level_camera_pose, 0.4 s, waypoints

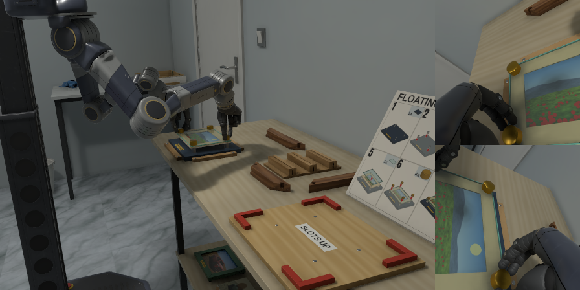R 12 398 1464, 0 100 0, 23 0 97, 24, tips 15 28 124, 23 67 125, 6 67 125, -10 42 58, -22 41 52. L -164 399 1595, 0 100 0, -74 0 -68, 23, tips 14 -28 124, 24 -65 125, 6 -66 125, -10 -42 56, -22 -42 51. Base. Camera 463, -1 28 96, 100 5 0
R503600616500600500523500597024t500500500i500500500m500500500r500500500l500500500 L459600649500600500426500432023t500500500i500500500m500500500r500500500l500500500 B500500500

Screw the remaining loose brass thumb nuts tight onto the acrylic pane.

R503599616500600500523500597024t500501500i501500500r500500499l500500499 L459600649501600500426500432021t500498500l501501501
